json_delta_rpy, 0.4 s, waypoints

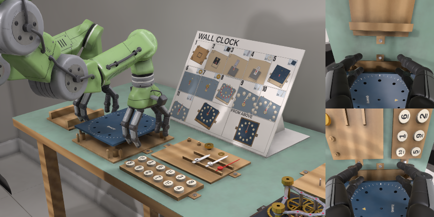R 450 -78 45, 0 -1 -100, -100 0 0, 80, tips 18 -48 147, 18 47 146, -18 48 146, -18 -48 146. L 447 171 46, 0 1 -100, 100 0 0, 80, tips 18 48 147, 18 -48 147, -18 -48 146, -18 48 146. Base. Camera -297 -1075 588, 59 73 -35, 76 -64 -6

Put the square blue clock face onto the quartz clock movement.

{"right": {"position": {"x": 0.2, "y": 4.5, "z": -7.4}, "rotation": {"roll": 0.4, "pitch": -0.1, "yaw": 0.1}, "thumb": {"thumb_x": 0.0, "thumb_y": 0.9, "thumb_z": -0.5}, "index": {"index_x": 0.0, "index_y": 0.3, "index_z": 0.7}, "middle": {"middle_x": 0.0, "middle_y": 0.6, "middle_z": 0.5}, "ring": {"ring_x": 0.0, "ring_y": 1.0, "ring_z": 1.0}}, "left": {"position": {"x": -0.5, "y": -4.9, "z": -7.9}, "rotation": {"roll": -0.5, "pitch": 0.1, "yaw": -0.1}, "grip": 0.64, "thumb": {"thumb_x": 0.0, "thumb_y": 0.2, "thumb_z": 0.0}, "index": {"index_x": 0.0, "index_y": -0.3, "index_z": 0.0}, "middle": {"middle_x": 0.0, "middle_y": -1.0, "middle_z": -0.2}, "ring": {"ring_x": 0.0, "ring_y": 1.1, "ring_z": -0.2}}, "base": {"forward": 0.1, "left": -0.1, "turn_left": 0.0}}
